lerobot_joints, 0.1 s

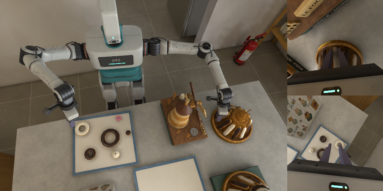R joints 139 29 -119 81 -64 99 101, 503 -245 315, 13 -22 -97, -87 -50 0, 32. L joints 116 79 -124 74 -91 70 -110, 471 638 58, 21 16 -96, -95 27 -17, 24. Torso joints 372. Base. Camera 833 80 1204, -45 6 -89, 10 99 2
{"right_j1.pos": 138.9, "right_j2.pos": 29.2, "right_j3.pos": -119.4, "right_j4.pos": 80.8, "right_j5.pos": -63.9, "right_j6.pos": 99.0, "right_j7.pos": 100.7, "right_grip.pos": 25, "left_j1.pos": 115.8, "left_j2.pos": 79.1, "left_j3.pos": -123.6, "left_j4.pos": 74.0, "left_j5.pos": -91.0, "left_j6.pos": 70.2, "left_j7.pos": -109.6, "left_grip.pos": 18, "t1.pos": 372.4, "forward.pos": 0.0, "left.pos": 0.0, "turn_left.pos": 0.0}

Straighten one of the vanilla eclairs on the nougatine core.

{"right_j1.pos": 138.8, "right_j2.pos": 29.2, "right_j3.pos": -119.4, "right_j4.pos": 80.7, "right_j5.pos": -64.0, "right_j6.pos": 98.9, "right_j7.pos": 100.6, "right_grip.pos": 25, "left_j1.pos": 114.6, "left_j2.pos": 75.6, "left_j3.pos": -123.8, "left_j4.pos": 70.4, "left_j5.pos": -89.0, "left_j6.pos": 72.7, "left_j7.pos": -111.8, "left_grip.pos": 16, "t1.pos": 372.5, "forward.pos": 0.0, "left.pos": 0.0, "turn_left.pos": 0.0}
